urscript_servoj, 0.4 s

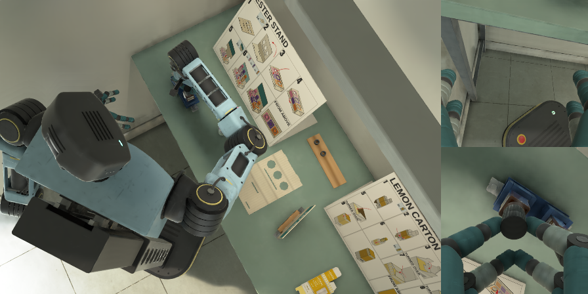R joints 50 9 -64 87 -134 102 158, 446 11 900, 4 -1 -100, 6 100 0, 17, tips 19 -17 130, 19 16 131, -19 5 126, -19 -5 126. L joints -46 -1 19 123 -117 60 -155, 290 211 801, 54 -54 -64, -55 -81 21, 112, tips 19 66 131, 19 -66 131, -19 -66 131, -19 66 131. Torso joints 754. Base. Camera 5 -304 2177, 22 10 -97, 43 -90 0
servoj([0.8700, 0.1487, -1.1228, 1.5224, -2.3378, 1.7739, 2.7541]) # right
rq_move(216) # right
set_thumb([0.019, -0.017, 0.130]) # right
set_index([0.019, 0.016, 0.131]) # right
set_middle([-0.019, 0.005, 0.126]) # right
set_ring([-0.019, -0.005, 0.126]) # right
servoj([-0.8062, -0.0195, 0.3244, 2.1421, -2.0355, 1.0547, -2.6983]) # left
rq_move(0) # left
set_thumb([0.019, 0.066, 0.131]) # left
set_index([0.019, -0.066, 0.131]) # left
set_middle([-0.019, -0.066, 0.131]) # left
set_ring([-0.019, 0.066, 0.131]) # left
set_torso([0.754])
set_base([0.000, 0.000, 0.0000])

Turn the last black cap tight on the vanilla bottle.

servoj([0.8703, 0.1483, -1.1217, 1.5225, -2.3381, 1.7752, 2.7556]) # right
rq_move(231) # right
set_thumb([0.019, -0.018, 0.130]) # right
set_index([0.019, 0.017, 0.131]) # right
set_middle([-0.019, 0.006, 0.126]) # right
set_ring([-0.019, -0.006, 0.126]) # right
set_base([0.000, 0.000, 0.0001])
